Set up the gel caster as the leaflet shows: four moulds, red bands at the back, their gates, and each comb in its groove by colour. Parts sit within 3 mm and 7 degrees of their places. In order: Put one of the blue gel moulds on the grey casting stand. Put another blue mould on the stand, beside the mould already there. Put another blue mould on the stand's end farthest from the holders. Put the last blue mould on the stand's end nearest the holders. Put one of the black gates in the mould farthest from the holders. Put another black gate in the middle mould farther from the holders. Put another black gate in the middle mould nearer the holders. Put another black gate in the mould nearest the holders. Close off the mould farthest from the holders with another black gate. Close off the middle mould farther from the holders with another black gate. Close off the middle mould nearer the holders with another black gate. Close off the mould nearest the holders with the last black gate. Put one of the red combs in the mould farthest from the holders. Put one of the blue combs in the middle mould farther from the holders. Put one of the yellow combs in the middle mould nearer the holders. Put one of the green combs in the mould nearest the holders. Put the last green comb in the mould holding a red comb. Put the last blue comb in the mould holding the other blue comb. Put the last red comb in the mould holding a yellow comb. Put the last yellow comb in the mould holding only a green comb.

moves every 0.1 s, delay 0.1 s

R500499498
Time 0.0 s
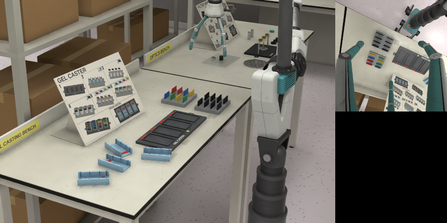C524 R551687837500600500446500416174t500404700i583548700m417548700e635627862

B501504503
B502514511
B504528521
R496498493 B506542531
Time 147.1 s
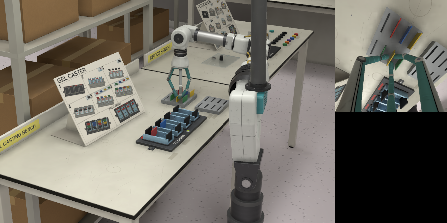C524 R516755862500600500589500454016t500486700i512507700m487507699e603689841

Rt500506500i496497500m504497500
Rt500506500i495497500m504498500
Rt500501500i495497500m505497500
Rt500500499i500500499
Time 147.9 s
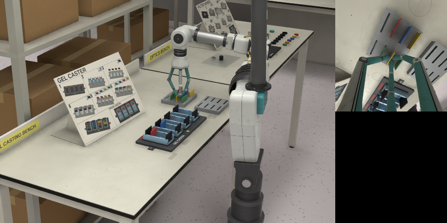C524 R516755862500600500589500454002t500491700i506504699m495504700e603689841

R501496499t500529486i468479481m532480480
R501485498t500528487m531479481
R500472497t500527488
R499462491i468479481
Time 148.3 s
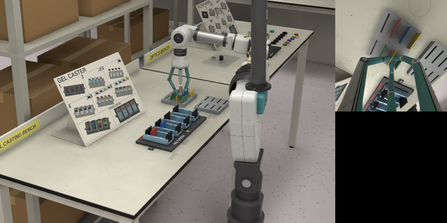C524 R516753862500600500589500454000t500494699i503504699m496504699e603689841

R498460482
R496471465499500500500
R494484449498500500500
R492494439498500501500
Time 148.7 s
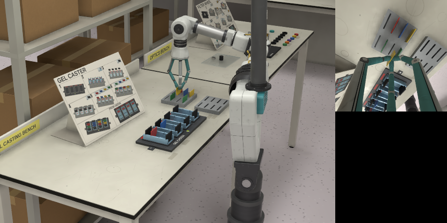C524 R515741857499600500589500454000t500494699i503504699m496504699e601688841

R492497435497500501500
R492498434
R492498433497500501500
R491499433497500501500
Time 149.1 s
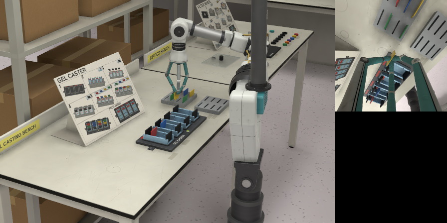C524 R512740836498600497589500454000t500494699i503504699m496504699e600688842

R492499433497500501500
R492500436497500501500
R493501441497500501500
R495508456t500526488m530478481
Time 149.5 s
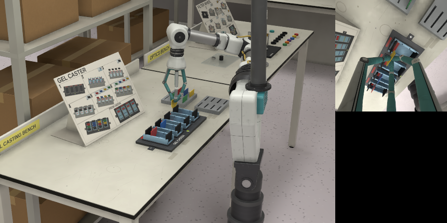C524 R509740813497600495589500454000t500494699i503504699m496504699e592690843

R497515472498500500500
R499515487
R500509495
R501503498
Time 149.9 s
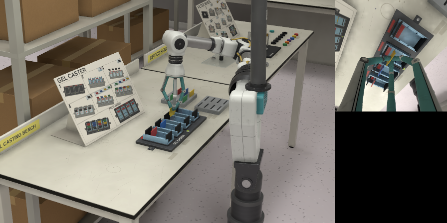C524 R507744801497600493589499454000t500494699i503504699m496504699e587692843

hold
hold
hold
R500500500499498501500
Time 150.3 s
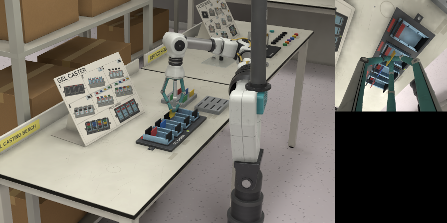C524 R508745801497600492589499454000t500494699i503504699m496504699e588692843

R500502500499497502500
R500505499
R500507497
R500506497500499500500
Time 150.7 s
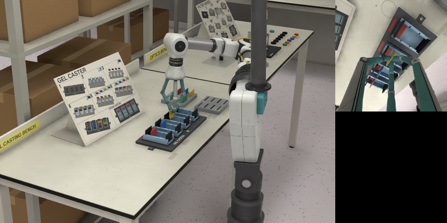C524 R507747801495600491590500457000t500494699i503504699m496504699e589692843

R500504498
R501502499
R502501500
R501502500501500500500
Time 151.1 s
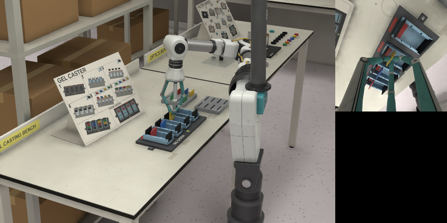C524 R507749801496600491590500457000t500494699i503504699m496504699e589692843

R501502499502500499500
R499504497504500498500m530477480
R499505496505500498500e492501501
R499505495505500498500e492499501
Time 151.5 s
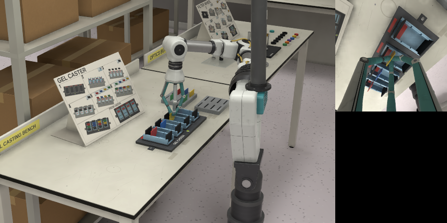C524 R507750801497600494590500457000t500494699i503504699m496503699e588693843

R499504496504500498500
R500502497
hold
hold
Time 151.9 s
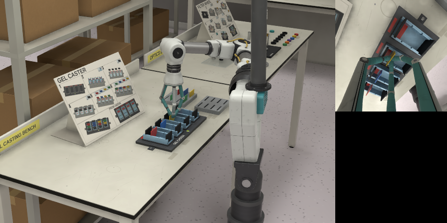C524 R507752800499600498590500457000t500494699i503504699m496503699e584693843

hold
Rt500513495i484489492m516488492
Rt500501500i500500501m500500501
Rt500499500i501501500m499501500
Rt500499500
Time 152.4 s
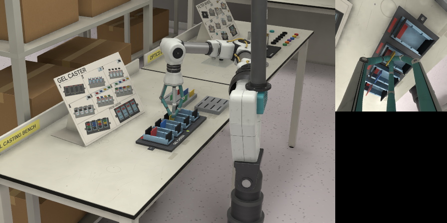C524 R507752800499600498590500457000t500493699i504504699m495504700e584693843

Rt500499499i501500499m499500499
Rt500498499i502501499m498500499
Rt500494500i506502500m495502500
Ri506502501
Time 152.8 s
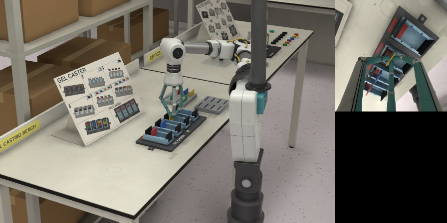C524 R507752800499600498590500457004t500490699i505506699m493505699e584693843

Rt500498501i505501501m496502501
hold
R500492499t500499500m499500500
R500480499t500499500
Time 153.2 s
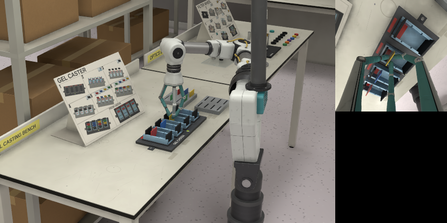C524 R507752800499600498590500457015t500486699i512507700m488507700e584693843

R501474508
R501477522
R502486541501501500500
R502493555
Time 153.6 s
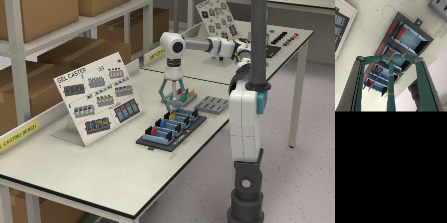C524 R507745803499600498590500457015t500485699i512507700m488507699e585692843

R503497564501501499500
R503498567
R503499568501501500500
R503499568
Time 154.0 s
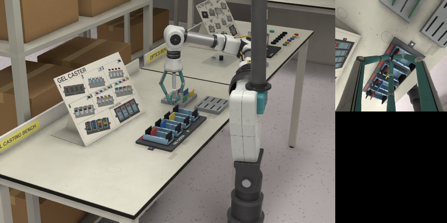C524 R507744824500600498590499456015t500485699i512507700m488507699e592690843

R503499568502501500500
R503498568502501500500
R503500563
R503504556
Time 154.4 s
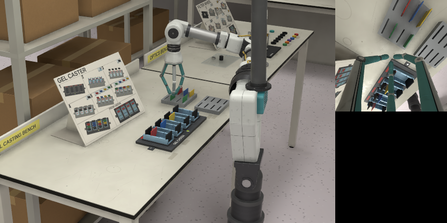C524 R508744849500600499589499455015t500485699i512507700m488507699e595690842

R502511541
R501519524
R501523509
R501522501
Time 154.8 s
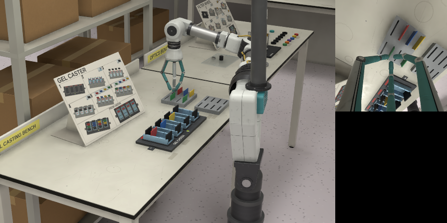C524 R509748865500600499589499455015t500485699i512507700m488507699e594691843

R501516498501501500500
R500508498
hold
hold
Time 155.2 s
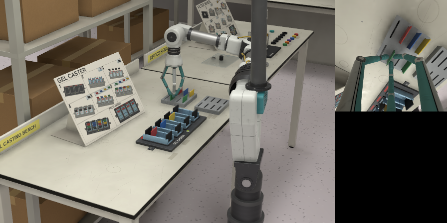C524 R509754866500600500589500454015t500485699i512507700m488507699e595691842

hold
Rt500503500i498498500m502499500
Rt500505500i496497500m504498500
Rt500505500i496497500m504498500
Rt500505500i495497500m504497500
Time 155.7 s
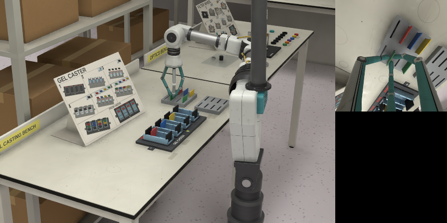C524 R509754866500600500589500454010t500488699i510506700m490506699e594691842

Rt500505500i495497500m504497500
Rt500500499i499500500m504497500
Rt500499499i501500499m505497499
Rt500508498i492494497m507496497
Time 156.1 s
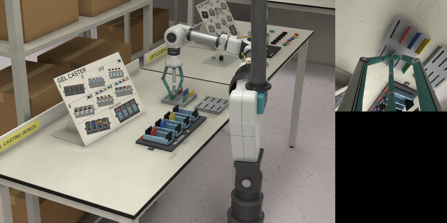C524 R509754866500600500589500454004t500491700i507505700m493504700e595691842

Rt500519493i479487490m519489490
Rt500527489i468481483m529482483
R501496498t500528487i467480480m532480480
R501486498m531481481
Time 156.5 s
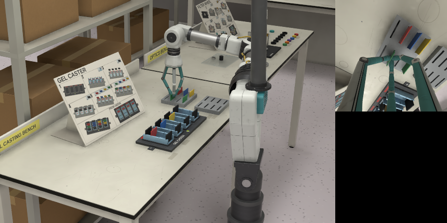C524 R509754866500600500589500454000t500493699i504504699m496504699e595691842

R501473498
R501463493
R503461485
R506470469499500500500
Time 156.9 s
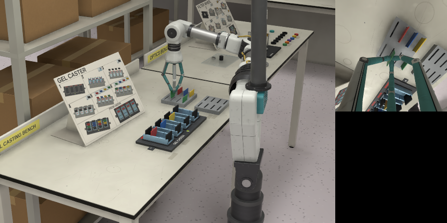C524 R509748866500600500589500454000t500494699i504504699m497504699e594690843

R509482454498500501500
R511492443497500501500
R512497438497500501500
R512499437496500501500
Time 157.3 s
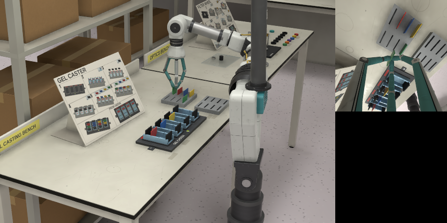C524 R511740852499600499589500454000t500494698i504504699m497504699e598689842

R512499437496500501500
R512500439496500501500
R511501444496500501500e511499498
R508509459e509500499
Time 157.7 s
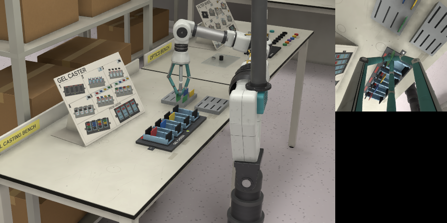C524 R515740831498600495589500454000t500494698i504504699m497504699e603687841

R505515475e508501498
R502514489e507500499
R501509495e505500499
Re504500499
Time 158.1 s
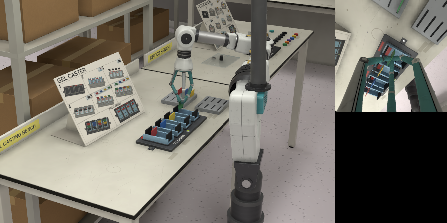C524 R517744820497600493589499454000t500494698i504504699m497504699e605687840

hold
hold
hold
R501500500499502500500
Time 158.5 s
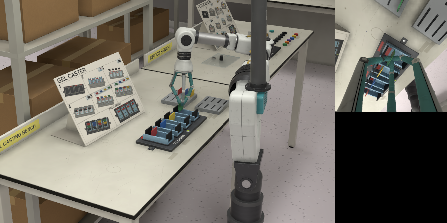C524 R517745820497600493589499454000t500494698i504504699m497504699e605688840

R501502500499504500500
R501505499
R500507497
R500507497
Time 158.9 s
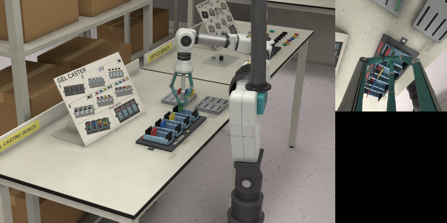C524 R517747820497600492587499451000t500494698i504504699m497504699e606687840

R500505498
R501502499
R501501500
R501501500501500500500
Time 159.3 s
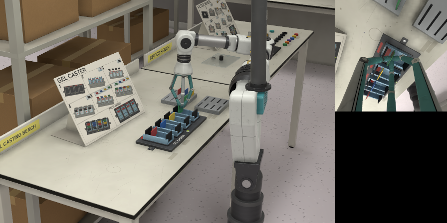C524 R517749820497600492587499451000t500494698i504504699m497504699e606687840

R501502499502500499500
R500504497504500498500
R499505496505500498500
R499505496505500498500
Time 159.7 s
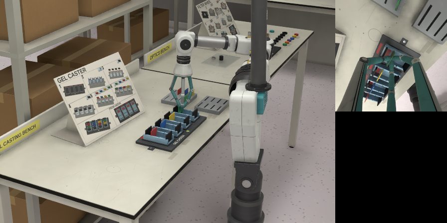C524 R517750820498600494587499451000t500494698i504504699m497504699e605688840

R499504496504500498500
R500502497
R500501498
hold
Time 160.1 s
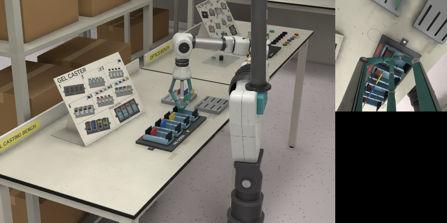C524 R517752819500600499587499451000t500494698i504504699m497504699e602689841

hold
Rt500514495i483489492m516490492
Rt500500501i500500501m500500501
Rt500499500i501500500m499500500
Rt500499499i501500499m499500499
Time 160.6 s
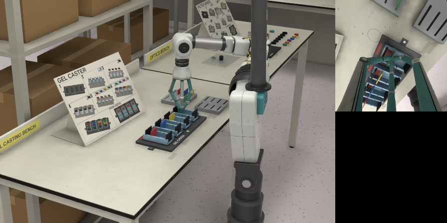C524 R517752819500600499587499451000t500493699i505504700m496505699e602689841

Rt500499499i501500499m499500499
Rt500498500i502501500m498501500
Rt500494500i505502500m493503500
Ri505502500m493502500
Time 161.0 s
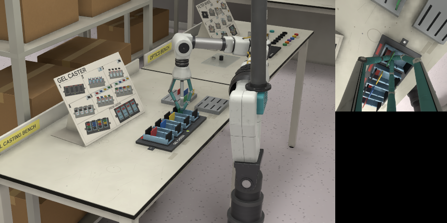C524 R517752819500600499587499451005t500490699i507506699m494506699e602689841

Rt500497500i504501500m496501500
Rt500499501
R500492499
R501480499t500498501
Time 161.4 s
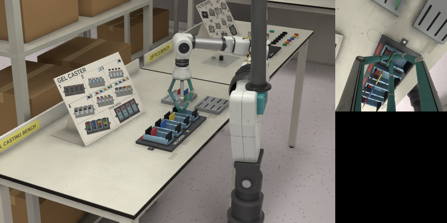C524 R517752819500600499587499451015t500486699i512507699m488508699e602689841

R502474507t500499501
R504476521
R507485538500499500500t500501500
R509492552501498500500
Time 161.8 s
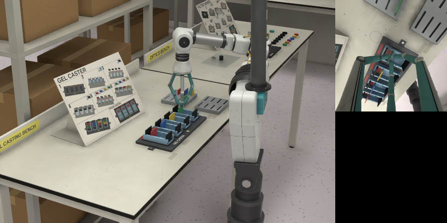C524 R517745822500600499587499451016t500485700i512507699m488508699e603688841

R511497561
R512498565501498500500
R512501562501498500500
R510505555
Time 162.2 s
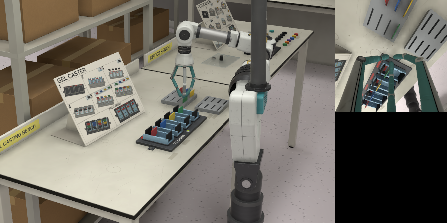C524 R520744842500600499588499453015t500486700i512507699m488508699e608686840

R508512539
R504518522e504503500
R502522508
R500521501
